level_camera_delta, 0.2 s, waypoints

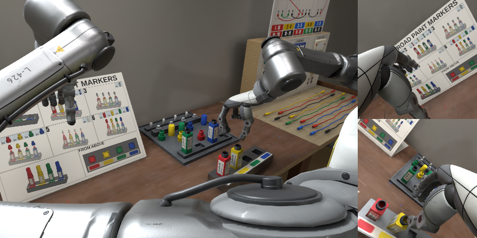R 176 382 699, 0 100 1, -70 -1 71, 38, tips 14 24 134, 26 78 135, 7 78 135, -11 45 67. L -250 255 557, 0 100 0, 61 0 -79, 104, tips 9 10 133, 25 -112 135, 7 -113 135, -11 -113 131. Base. Camera 530, 1 44 90, 100 -3 0

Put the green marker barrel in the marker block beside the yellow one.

R459485528500504500501t499500500i500500500m500500500r500498504 L499501500 B500500500
